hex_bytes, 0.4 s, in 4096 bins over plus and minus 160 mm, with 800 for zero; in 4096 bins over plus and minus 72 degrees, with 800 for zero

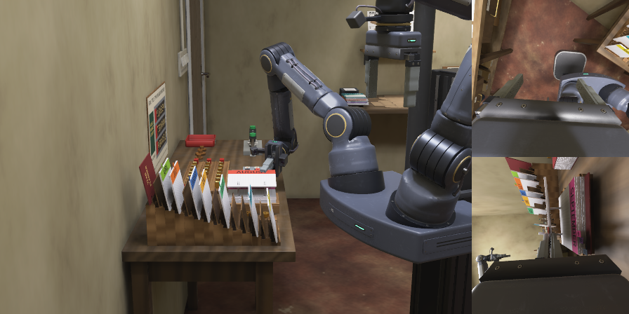R 83 518 1800, -37 19 -91, 1 98 20, 3. L 290 175 1116, 0 100 0, -37 0 93, 110. Base. Camera 619, 0 25 97, 100 1 0

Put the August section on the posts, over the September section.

7EF93B846800800800FFF8027FF801800800800000800800800
